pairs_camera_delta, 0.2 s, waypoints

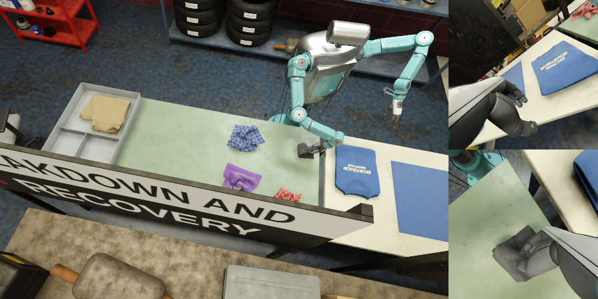R 556 1 1763, -91 19 36, 40 42 81, 4, tips 17 40 123, 20 58 125, 5 59 124. L 1057 -205 1704, -5 46 89, -13 -88 45, 44, tips 15 -18 124, 21 -76 125, 4 -76 126. Base. Camera 1585, 5 -46 -89

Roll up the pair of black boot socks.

R: position x=+9 y=+3 z=+6 rotation rx=-0.2 ry=+5.0 rz=-1.3 grip=-4 thumb thumb_x=+1 thumb_y=+19 thumb_z=-8 index index_x=+0 index_y=-15 index_z=-6 middle middle_x=+0 middle_y=-5 middle_z=-2 | L: position x=+0 y=+0 z=+0 grip=+1 thumb thumb_x=+0 thumb_y=+0 thumb_z=+0 index index_x=+0 index_y=+1 index_z=+0 middle middle_x=+0 middle_y=+0 middle_z=+0 | base forward=+0 left=+0 turn_left=+0.0
